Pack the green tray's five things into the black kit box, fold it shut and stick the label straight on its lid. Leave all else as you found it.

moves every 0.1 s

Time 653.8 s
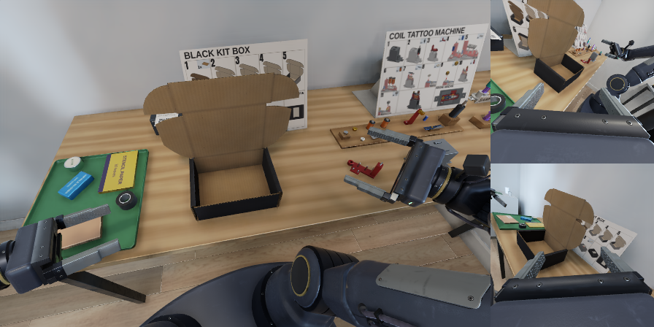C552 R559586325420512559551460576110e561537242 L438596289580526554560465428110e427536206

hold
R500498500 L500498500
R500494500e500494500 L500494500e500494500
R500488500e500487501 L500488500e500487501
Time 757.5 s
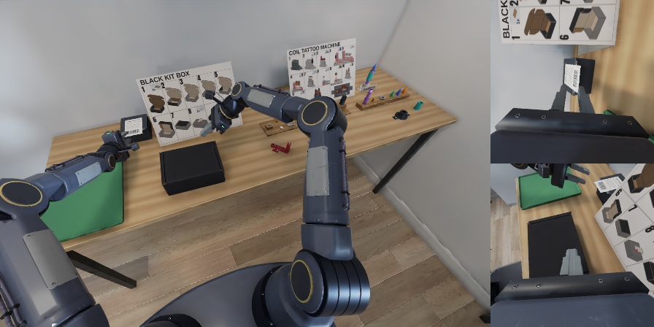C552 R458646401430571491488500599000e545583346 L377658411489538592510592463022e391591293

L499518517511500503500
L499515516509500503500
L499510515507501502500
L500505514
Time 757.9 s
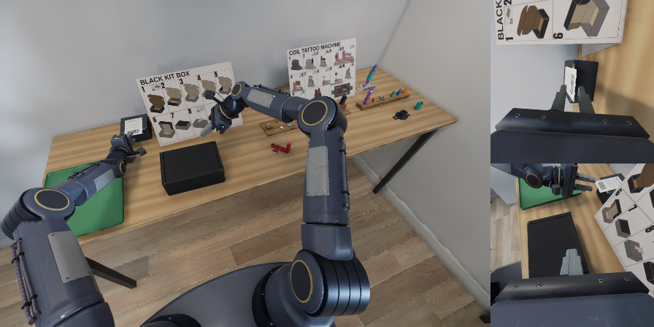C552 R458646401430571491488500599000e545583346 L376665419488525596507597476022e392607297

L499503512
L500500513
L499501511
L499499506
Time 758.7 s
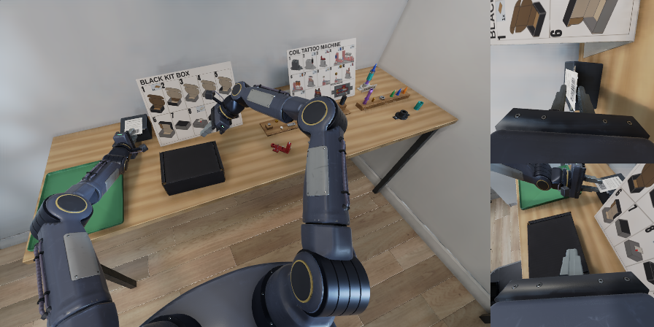C552 R458646401430571491488500599000e545583346 L375666425488524596506597476022e395615300

L502499498500500500500
hold
hold
hold
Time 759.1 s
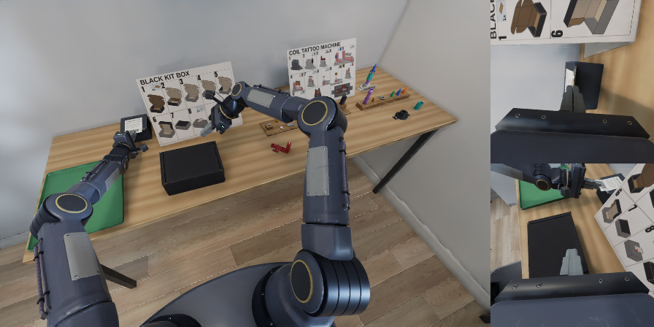C552 R458646401430571491488500599000e545583346 L375666425488524596507597477000e395615300

L501501498
hold
hold
L501495496
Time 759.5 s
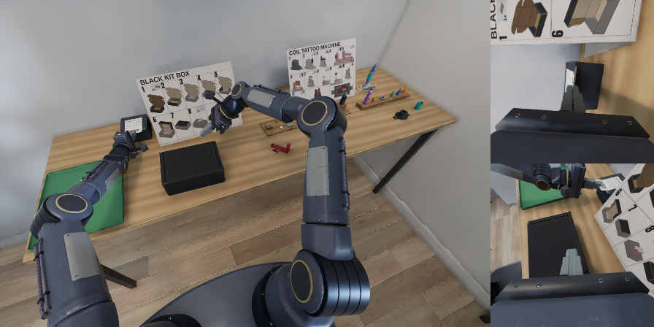C552 R458646401430571491488500599000e545583346 L375666425488524596507597477000e395615300

L502488494
L503478490502500501500
L503471487504500502500
L503467483505500502500e495465491
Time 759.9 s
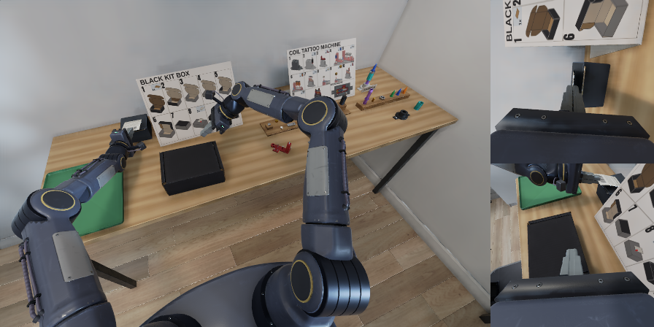C552 R458646401430571491488500599000e545583346 L376658422487521597506598480000e393606298

L503468483506500502500
L502479488
hold
hold
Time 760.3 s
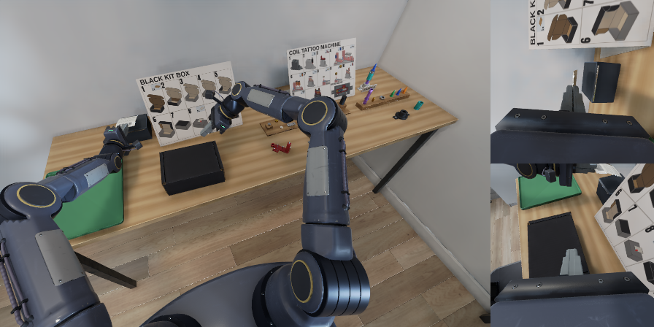C552 R458646401430571491488500599000e545583346 L376650418487516598504599485000e391596295

hold
L520498490501501500500
L539499480
L549499474501500501500
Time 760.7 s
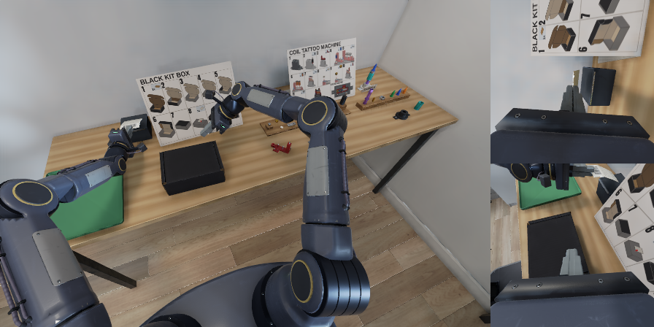C552 R458646401430571491488500599000e546583346 L384650414488515598504599485000e393591294

R501499499 L546500474
L547500475501500500500
L546500475502500500500
L546500475e516488506
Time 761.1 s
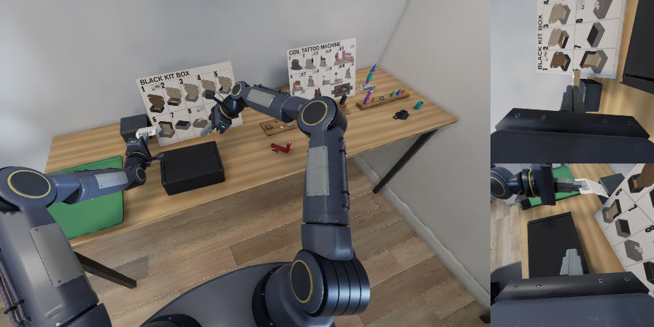C552 R458646401430571491488500599000e545583346 L403650403488513598503599487000e398583295

L547500475e517490507
L547500475501500501500e517493508
L548501475502500501500e518496509
L546500476e518498510
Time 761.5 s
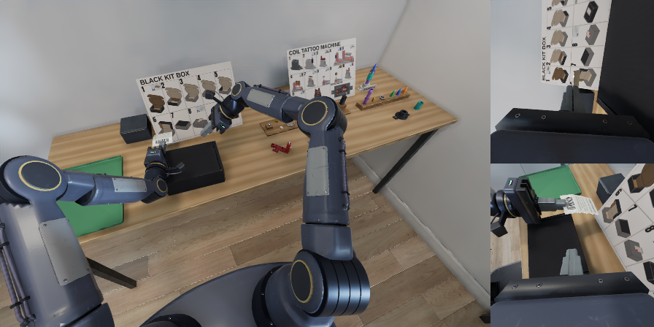C552 R458646401430571491488500599000e545583346 L422650393487512599502599489000e405579298

L547500475501501500500e520501511
L546500475502501500500
L547501475
L547500475501500500500
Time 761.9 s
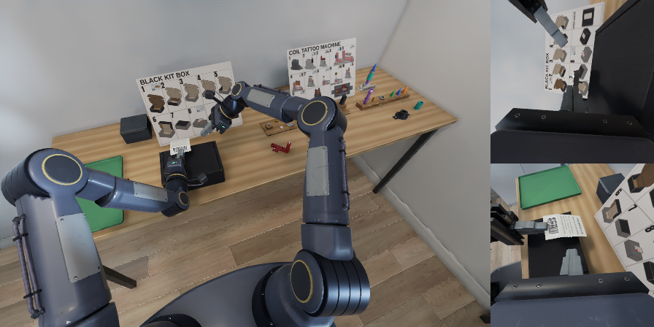C552 R458646401430571491488500599000e545583346 L442651383488510599502600490000e413579302

L544500476501500500500
L527500484
L510499494
hold
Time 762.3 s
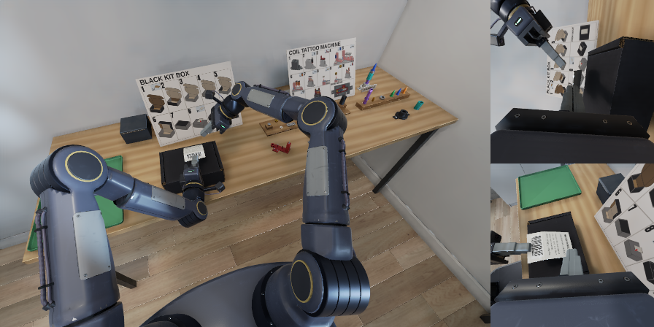C552 R458646401430571491488500599000e545583346 L454651376488509599502600491000e419580305

hold
hold
hold
hold
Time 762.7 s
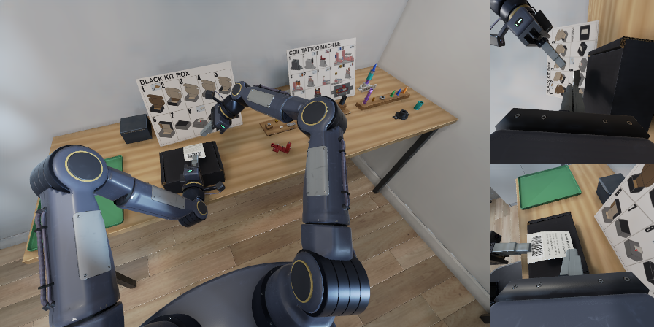C552 R458646401430571491488500599000e545583346 L454651376488509599502600491000e419580305

hold
hold
L499500499
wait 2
L499499499
hold
R499500498 L499500499
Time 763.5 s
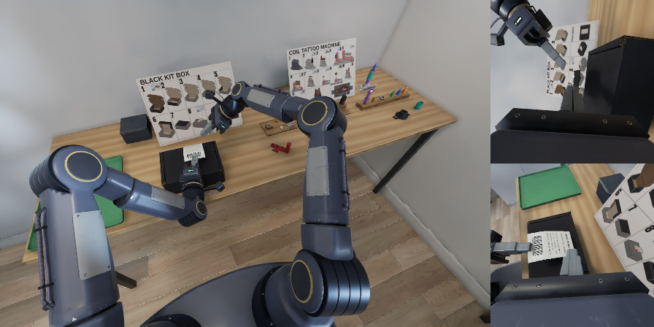C552 R458646401430571491488500599000e545583346 L454651377488509599502600491000e419580305

R493503494 L501507498
R486508490 L501514498
R483510488 L501515498
R483511488 L500513497
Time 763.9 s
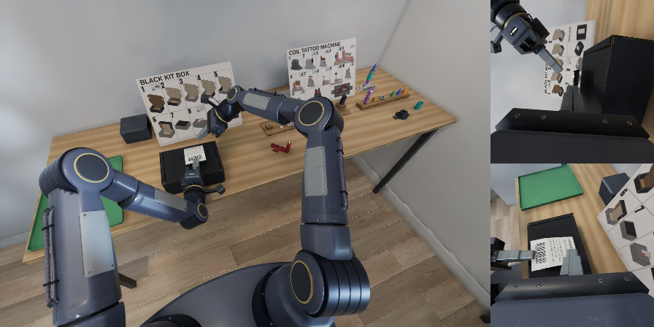C552 R453649398430571491488500599000e543583347 L454656376488509599502600491000e420585307

R486512489 L501511496
R489515491 L501510496
R493519494 L501511497
R497522497 L500509497
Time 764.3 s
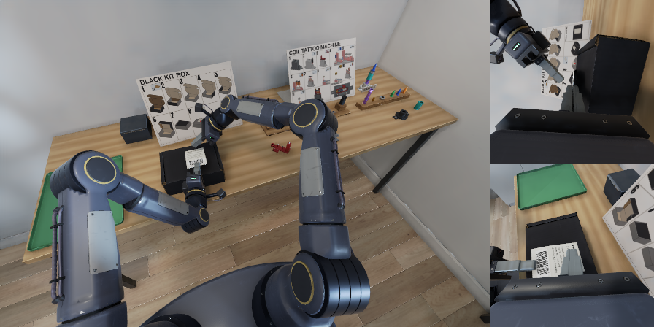C552 R448656395430571491488500599000e541586348 L454661375488509599502600491000e421589309

R499521499 L500506497
R500515500e500514504
R500511499
R500510499
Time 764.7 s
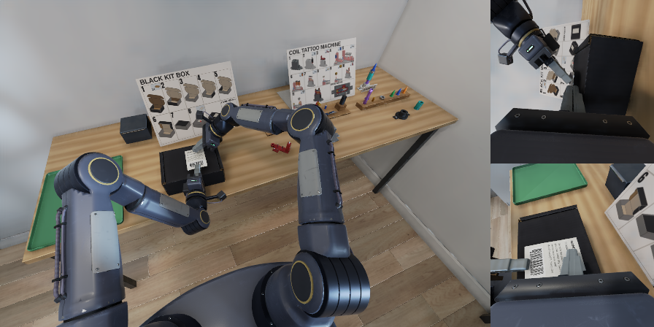C552 R448663395430571491488500599000e540591349 L454662375488509599502600491000e421590309

hold
R501504499
R500503499
hold
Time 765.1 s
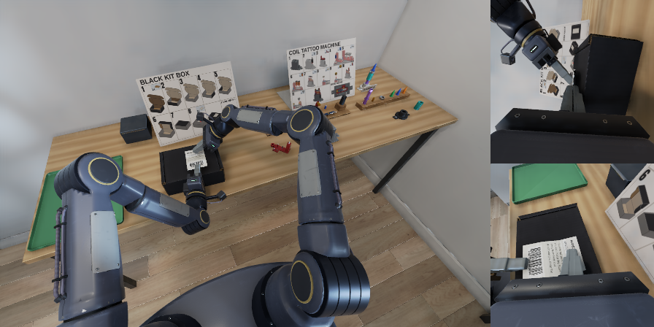C552 R448664395429570491488500599000e540591350 L454662375488509599502600491000e421590310

L500499499500500501514
L500498499500500501508
L500497500
L500497499
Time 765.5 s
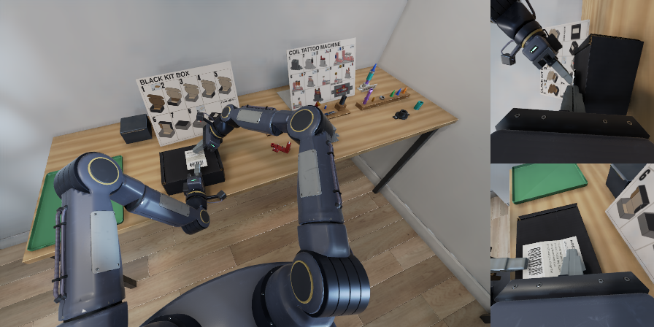C552 R448664395429570491488500599000e540591350 L454662375488509599501600491005e421590310

hold
hold
hold
hold
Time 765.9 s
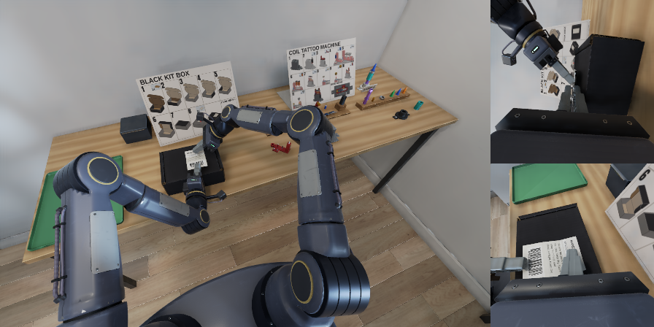C552 R448664395429570491488500599000e540591350 L454662375488509599501600491006e421590310

hold
hold
L502499493
L504499487
